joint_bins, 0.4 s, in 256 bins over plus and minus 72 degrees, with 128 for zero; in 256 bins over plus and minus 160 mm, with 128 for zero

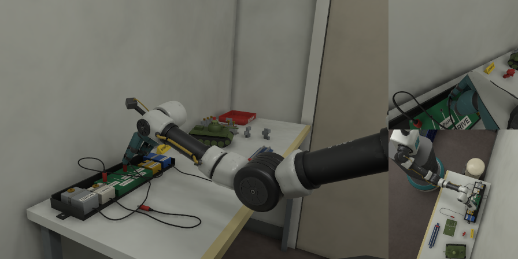R joints 61 10 56 -1 -61 56, 774 -338 62, 42 35 -84, 64 -77 0, 0, tips 15 37 125, 17 53 126, 7 45 63, -10 43 56, -22 42 51. Torso joints 220. Base. Camera 190 318 406, 46 -85 -27, -88 -48 3

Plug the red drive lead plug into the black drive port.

128 128 129 128 128 128 0 128 128 128 128 128 128 128 128 128 128 128 128 128 128 128 128 128 128 128
